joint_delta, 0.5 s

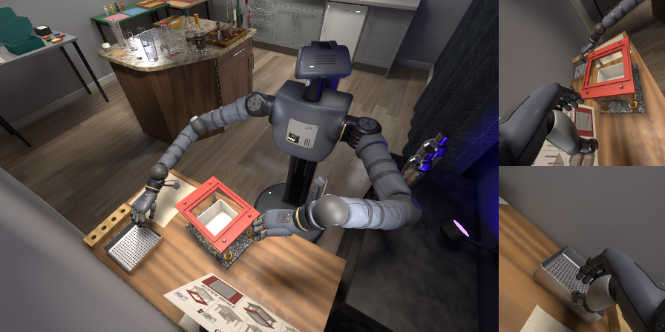R joints 36 60 -38 76 69 -22 -3, 671 -459 67, 44 5 -90, 89 10 44, 20, tips 15 29 124, 21 64 125, 4 65 126, -13 65 122, -27 67 110. L joints 86 32 -59 84 100 -80 -23, 571 70 313, 2 -8 -100, -25 96 -9, 68, tips 15 -5 124, 21 -88 125, 4 -89 125, -12 -89 122, -27 -90 109. Torso joints 640. Base. Camera 860 159 950, -57 -32 -75, -46 89 -2

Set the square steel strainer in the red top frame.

R483476486457550544430500t500500500i500500500m500500500l500500500 L500500500501500500500501t500500500i500500500m500500500r500500500l500499500 B500500500
